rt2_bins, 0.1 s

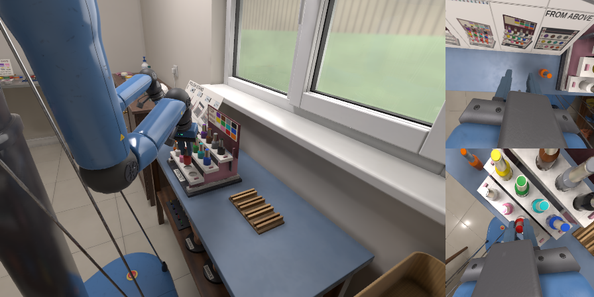R 356 108 131, 20 28 -94, 81 -58 0, 17. L 384 425 133, 34 -3 -94, -11 -99 0, 34. Base. Camera 112 -607 535, 43 78 -46, 88 -47 3

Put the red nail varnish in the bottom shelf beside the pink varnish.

0 128 128 124 128 128 128 255 128 128 128 128 128 128 164 128 128 128
